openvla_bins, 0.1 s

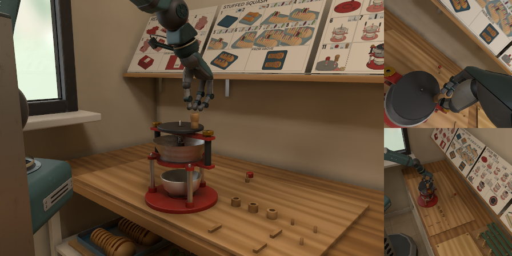R 7 -60 858, -12 99 9, 77 4 63, 11, tips 16 32 124, 24 56 126, 7 61 125. Base. Camera 382, 0 -98 -18

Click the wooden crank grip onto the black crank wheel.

128 128 128 128 128 128 8 128 129 128 128 127 128 128 127 128 128 128 128
